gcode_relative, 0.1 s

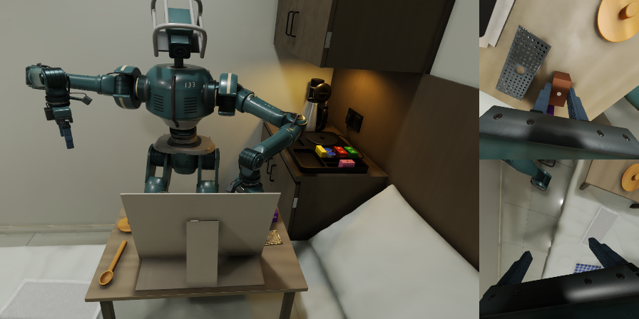R 361 -328 1057, 0 0 -100, 79 61 0, 110. L 474 315 876, -2 2 -100, -84 -54 0, 30. Base. Camera 1296 263 1494, -89 1 -45, -2 100 7

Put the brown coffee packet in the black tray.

T2 G91 G1 X-4.2 Y6.8 Z16.7 A-0.2 B0.0 C-0.5 S29.3
